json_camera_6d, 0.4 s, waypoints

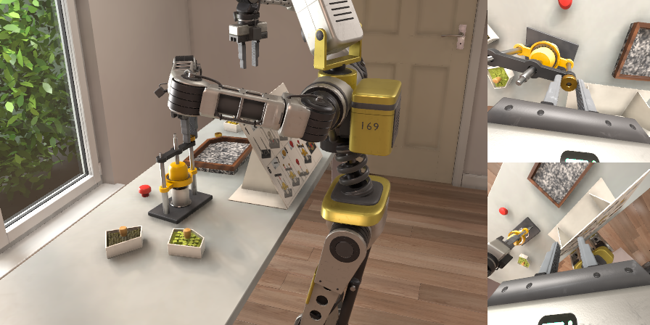R 17 -306 1629, 3 91 41, 81 -26 53, 35. L -158 -77 1558, 3 92 40, 45 -37 81, 29. Base. Camera 1633, -3 -92 -40
{"right": {"position": [0.017, -0.306, 1.629], "rotation": [-0.590, -0.314, 0.744, 0.807, -0.260, 0.530], "gripper": 0.035}, "left": {"position": [-0.158, -0.077, 1.558], "rotation": [-0.892, -0.156, 0.424, 0.450, -0.371, 0.812], "gripper": 0.029}, "base": [0.000, 0.000, 0.000]}

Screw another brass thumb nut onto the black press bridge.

{"right": {"position": [0.017, -0.306, 1.629], "rotation": [-0.590, -0.315, 0.744, 0.807, -0.259, 0.531], "gripper": 0.035}, "left": {"position": [-0.158, -0.077, 1.558], "rotation": [-0.889, -0.159, 0.429, 0.456, -0.371, 0.809], "gripper": 0.043}, "base": [0.000, 0.000, 0.000]}
